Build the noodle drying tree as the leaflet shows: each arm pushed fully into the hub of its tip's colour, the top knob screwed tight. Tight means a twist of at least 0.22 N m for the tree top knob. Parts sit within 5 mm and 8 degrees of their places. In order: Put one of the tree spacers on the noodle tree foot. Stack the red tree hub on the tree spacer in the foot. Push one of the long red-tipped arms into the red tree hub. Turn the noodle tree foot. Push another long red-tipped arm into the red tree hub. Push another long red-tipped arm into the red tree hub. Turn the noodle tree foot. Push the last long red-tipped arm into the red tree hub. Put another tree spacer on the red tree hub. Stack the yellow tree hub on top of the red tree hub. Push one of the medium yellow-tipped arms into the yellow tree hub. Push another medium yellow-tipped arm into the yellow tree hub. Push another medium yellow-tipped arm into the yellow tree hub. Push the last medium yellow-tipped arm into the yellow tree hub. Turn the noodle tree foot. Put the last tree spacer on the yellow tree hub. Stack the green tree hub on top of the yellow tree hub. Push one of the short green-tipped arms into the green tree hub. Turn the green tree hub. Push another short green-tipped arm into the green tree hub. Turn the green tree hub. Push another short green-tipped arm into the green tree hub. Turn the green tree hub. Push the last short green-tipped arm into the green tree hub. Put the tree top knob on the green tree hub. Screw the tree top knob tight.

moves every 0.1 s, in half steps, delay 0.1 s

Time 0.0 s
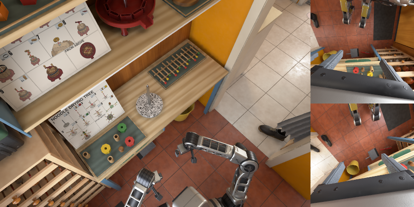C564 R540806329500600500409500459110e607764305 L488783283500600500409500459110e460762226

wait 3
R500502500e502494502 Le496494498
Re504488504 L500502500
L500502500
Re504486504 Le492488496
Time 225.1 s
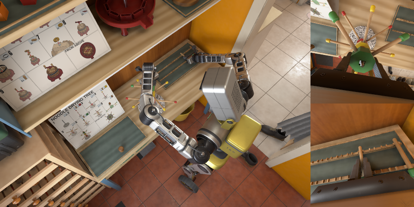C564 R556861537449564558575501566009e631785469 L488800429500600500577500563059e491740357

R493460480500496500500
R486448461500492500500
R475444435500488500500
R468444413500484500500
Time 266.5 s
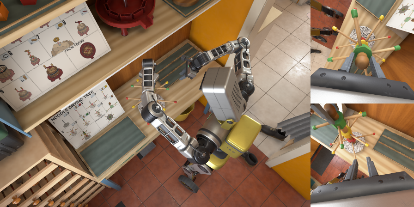C564 R536789442450586505510500599026e625756474 L488792429500600500413500550045e494733357

L500500500500500500464
hold
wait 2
L500500500500546500500
L500500500500592500500
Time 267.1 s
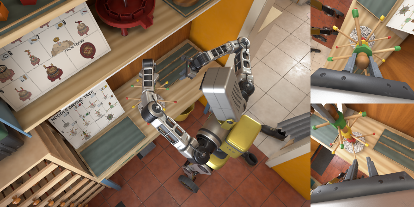C564 R536789442450586505510500599026e626756474 L488792429500600500421500561035e494734357

L500500500500610500500
L500500500500610500500
L500500500500610500500
L500500500500604500500
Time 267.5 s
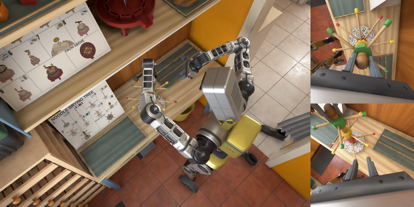C564 R536789442450586505510500599026e626756474 L488792429499600500491500600035e492737357

L500500500500578500500
L500500500500552500500
L500500500500540500500
L500500500500536500500
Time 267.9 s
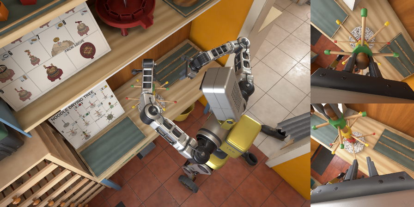C564 R536789442450586505510500599026e626756474 L488792429499600500534500594035e492738357

L500500500500536500500
L500500500500542500500
L500500500500566500500
L500500500498594500500
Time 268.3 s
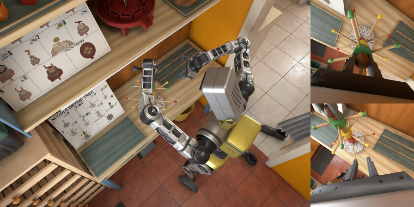C564 R536789442450586505510500599026e626756474 L488792429499600500562500579035e491739357

L500500498498608500500
L500500498500610500500
L500500498500610500500
L500500500500610500500
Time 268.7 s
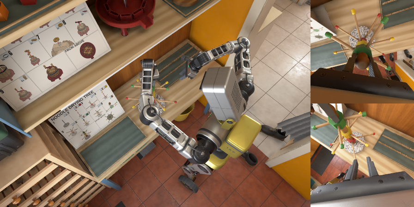C564 R536789442450586505510500599026e626756474 L488792429500600500599500510035e490741357

L498500500500610500500e500502502
L498500500500610500500
L498500498500610500500
L498500498500604500500
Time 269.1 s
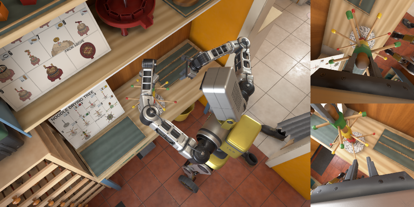C564 R537789442450586505510500599026e626756474 L488792429500600500575500433035e490742357

L498500498500578500500
L498500500500552500500
L498500500500540500500
L498500500500536500500
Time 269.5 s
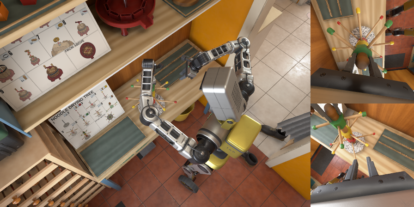C564 R537789442450586505510500599026e626756474 L488792429500600500526500404035e490744357

L498500500500536500500
L498500500500540500500
L498500500500566500500
L498500500500594500500
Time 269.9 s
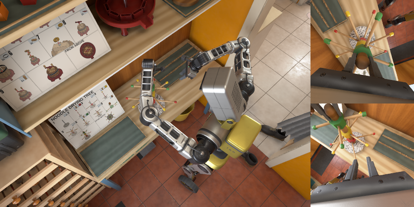C564 R537789442450586505510500599026e626756474 L488793429500600500498500400035e490744357

L498500500500606500500
L498500500500610500500
L498500500500610500500
L498500500500602500500
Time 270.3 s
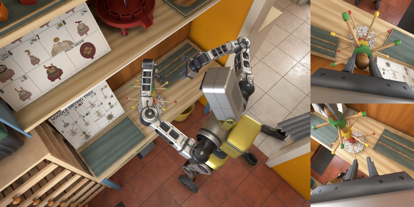C564 R537789442450586505510500599026e626756474 L488793429500600500427500432035e489746357

L498500500500564500500
L498500500500522500511
hold
L500500500500500500500
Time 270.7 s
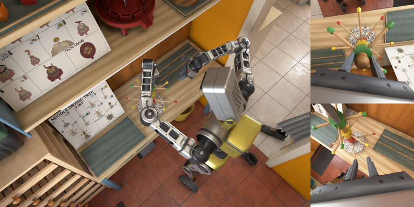C564 R536789442450586505510500599026e625756474 L488793429500600500407500464046e489746357

hold
L502500500500492500500
L500500500500452500500
L500500500500408500500
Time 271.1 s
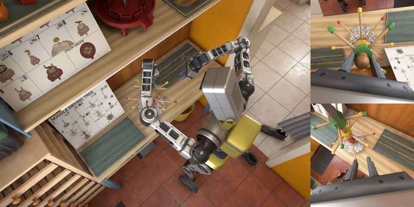C564 R536789442450586505510500599026e626756474 L488793429500600500409500458046e489746357

L500500500500388500500e502488500
L502500500500386500500
L500500500500386500500
L500500500500384500500
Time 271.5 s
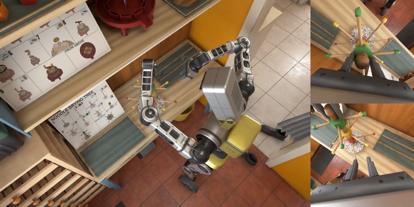C564 R536789442450586505510500599026e626756474 L488793429500600500480500402046e489744357

L500500500500384500500
L500500500500386500500
L500500500500386500500
L500500500500384500500
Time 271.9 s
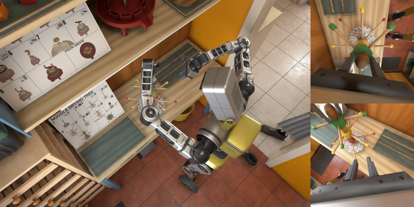C564 R536789442450586505510500599026e626756474 L488793429500600499553500415046e490743357

L500500500500384500500
L500500500500386502500
L500500500500386502500e506482500
L500500500500384500500
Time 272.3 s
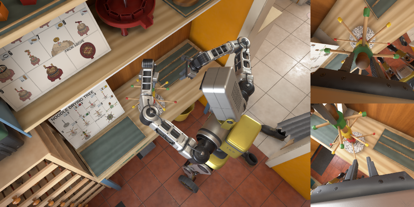C564 R536789442450586505510500599026e626756474 L488793429499600499599500486046e490742357

L500498500500384500500
L500500500500390500500
L500500500500418500500
L500500500500446500500
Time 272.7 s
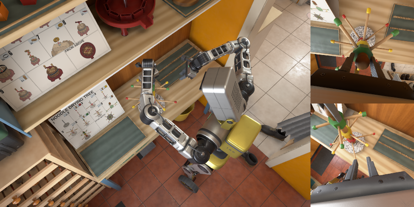C564 R536789442450586505510500599026e626756474 L488793429500600499574500567046e491739357

L500500500500460500500
L500500500500462500500
L500500500500462502500
L500500500500458502500
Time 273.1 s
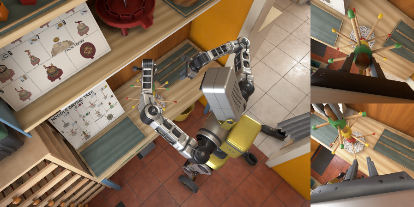C564 R536789442450586505510500599026e626756474 L488793429500600499553501585046e491739357

L500500500500432500500
L500500500500402500500
L500500500500388500500
L500500500502384500500
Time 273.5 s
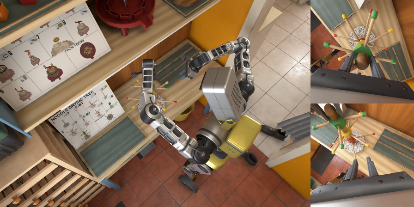C564 R536789442450586505510500599026e625756474 L488793429500600499486501599046e492737357

L500500500500384500500
L500500500500394500500
L500500500500434500500
L500500500500476500460
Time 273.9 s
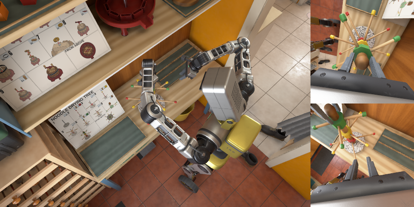C564 R536789442450586505510500599026e625756474 L488793429500600500426500568046e493735357

L500500500500496500460
L500500500500500500460
L500500500500500500490
L500500500500500500490
L500500500500502500490
hold
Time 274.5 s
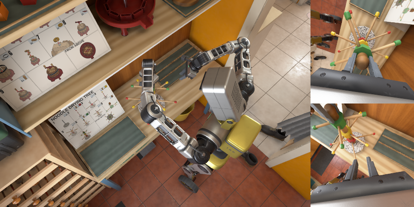C564 R536789442450586505510500599026e626756474 L488793429500600500423500564035e493735357

L500500500500500500500
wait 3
L500500500500548500500
L500500500500596500500
L500500500500614500500
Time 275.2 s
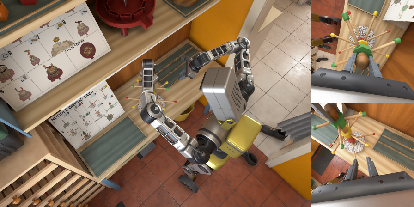C564 R536789442450586505510500599026e626756474 L488793429500600500433500575035e493735357

L500500500500616500500
L500500500500616500500
L500500500500614500500e498504500
L500500500500614500500
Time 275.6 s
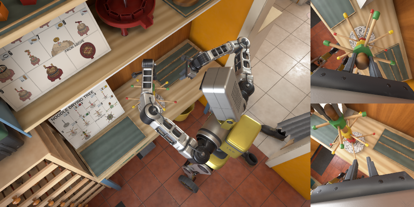C564 R536789442450586505510500599026e626756474 L488793429500600500514500599035e491738357

L500500500500616500500
L500500498500616500500
L500500498500616500500
L500500498498616500500
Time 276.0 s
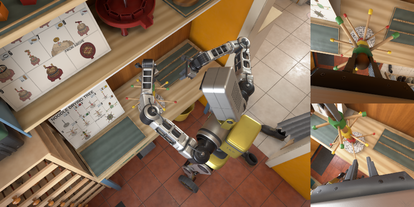C564 R536789442450586505510500599026e626756474 L488793429500600500585500553035e491740357

L500500498498616500500
L500500498500614500500
L498500498500614500500
L498500498500616500500
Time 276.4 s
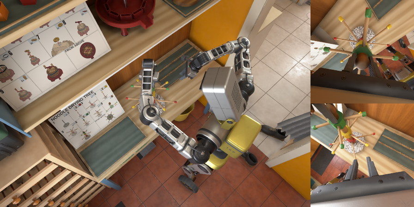C564 R536789442450586505510500599026e626756474 L488793429500600500595500470035e490742357

L498500498500616500500
L498500498500616500500
L498500498500614500500
L498500498500614500500
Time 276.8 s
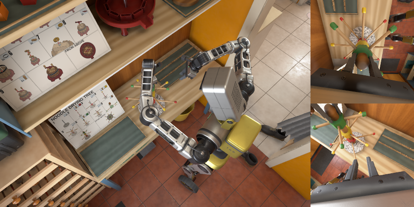C564 R537789442450586505510500599026e626756474 L488793429499600500538500407035e490744357

L498500498498616500500
L498500500498616500500
L498500500498616500500
L498500500500614500500
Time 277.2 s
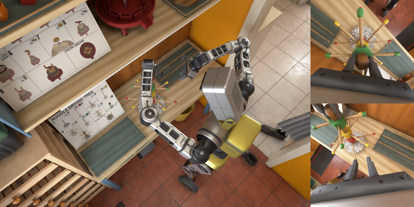C564 R536789442450586505510500599026e626756474 L488793429500600500454500411035e489746357

L498500500500606500500e500498500
L498500500500568500500
L498500500500524500511
hold
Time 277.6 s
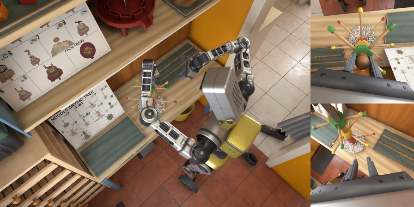C564 R537789442450586505510500599026e626756474 L488793429500600500406500465038e489746357

hold
hold
L502500500500492500500
L500500500500452500500
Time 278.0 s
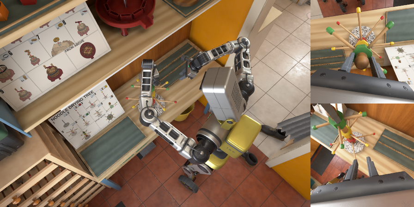C564 R536789442450586505510500599026e626756474 L488793429500600500407500464046e489746357

L500500500500408500500
L500500500500386500500
L500500500500384500500
L500500500500384500500
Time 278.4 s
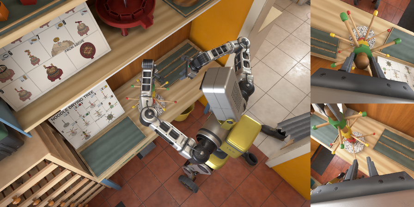C564 R536789442450586505510500599026e626756474 L488793429500600500441500420046e489745357

L500500500500382500500
L500498502500382500500
L500498502500384500500
L500500500500384500500e504486500
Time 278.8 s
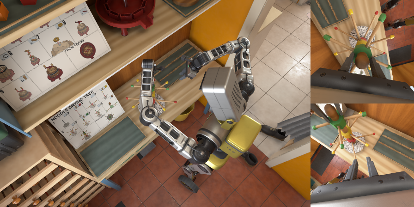C564 R536789442450586505510500599026e626756474 L488793429500600500525500403046e490744357

L500502500500382500500
L500500500500382500500
L500500500500384500500
L500500500500384500500
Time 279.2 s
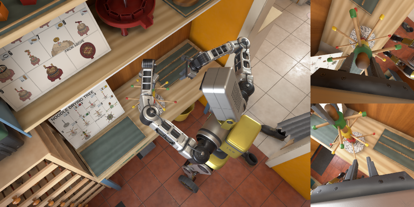C564 R536789442450586505510500599026e625756474 L488793429500600500591500458046e490742357

L500500500500384502500
L500500500500382502500
L502500500500382500500
L500500500500384500500
